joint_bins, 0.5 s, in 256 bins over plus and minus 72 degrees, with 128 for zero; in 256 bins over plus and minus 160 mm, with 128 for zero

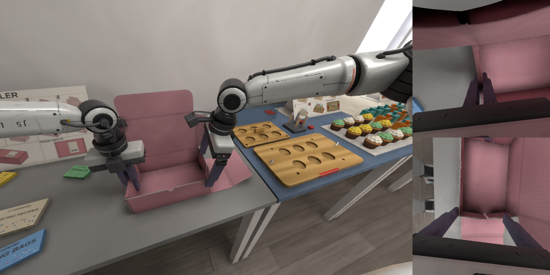R joints 120 39 -117 110 107 -62 -20, 459 -118 81, 14 20 -97, 99 -11 12, 120. L joints 114 25 -120 94 -69 71 -121, 479 122 39, 0 1 -100, -1 -100 -1, 8. Torso joints 296. Base. Camera 153 -26 439, 77 -24 -60, -29 -96 0

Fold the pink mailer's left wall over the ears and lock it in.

130 128 131 126 131 125 126 255 128 128 128 128 128 128 128 11 128 128 128 128
